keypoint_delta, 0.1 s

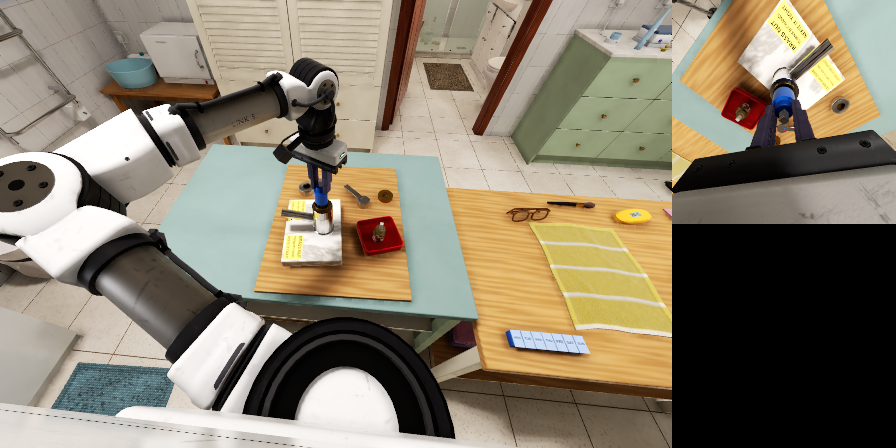R -36 409 429, 1 100 0, -86 1 52, 22. Camera 620, 0 79 61, 100 0 0

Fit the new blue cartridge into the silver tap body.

R500506501481500511519500488
